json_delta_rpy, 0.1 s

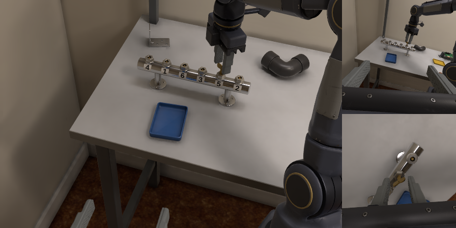R 328 -495 121, 0 0 -100, -64 77 0, 34. L 360 46 255, 9 -98 -18, -98 -12 13, 110. Camera 185 394 894, 20 -65 -73, -95 -31 2

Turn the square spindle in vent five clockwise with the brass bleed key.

{"right": {"position": {"x": 0.0, "y": 0.1, "z": 0.0}, "rotation": {"roll": -0.3, "pitch": -0.1, "yaw": 12.0}}}
